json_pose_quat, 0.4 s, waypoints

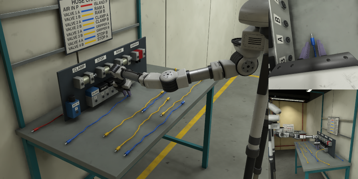R 910 48 23, 3 -50 -87, -100 -8 1, 26. Base. Camera -54 1337 769, 53 -75 -41, -83 -56 -4
{"arm": {"position": [0.910, 0.048, 0.023], "rotation": [0.177, 0.711, -0.654, 0.186], "gripper": 0.026}, "base": [0.000, 0.000, 0.000]}

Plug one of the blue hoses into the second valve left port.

{"arm": {"position": [0.910, 0.043, 0.015]}}
